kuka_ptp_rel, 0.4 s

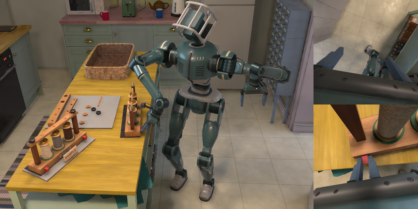R joints 101 7 -125 81 -98 81 135, 539 -119 33, 27 -48 -83, -87 -49 0, 15. L joints 114 97 -87 120 -79 115 -126, 289 441 219, 0 1 -100, 48 -87 -1, 110. Torso joints 410. Base. Camera 1911 735 1179, -75 -41 -52, -47 88 -3

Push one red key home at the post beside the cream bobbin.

R: GRIP(27.8)
